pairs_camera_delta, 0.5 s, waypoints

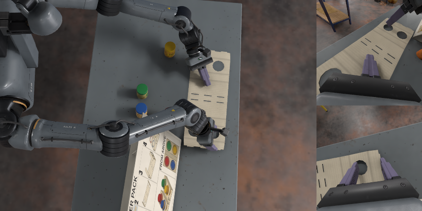R 214 131 2017, 40 36 84, -12 93 -34, 64. L 197 -93 2116, 36 90 26, -90 41 -16, 0. Base. Camera 1965, 2 -35 -94

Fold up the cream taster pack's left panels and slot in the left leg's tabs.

R: position x=+1 y=-32 z=-27 rotation rx=-3.8 ry=-0.7 rz=-0.2 grip=-1 | L: position x=-7 y=+2 z=+13 rotation rx=+1.1 ry=-1.1 rz=+0.3 grip=+1 | base forward=+0 left=+0 turn_left=+0.0
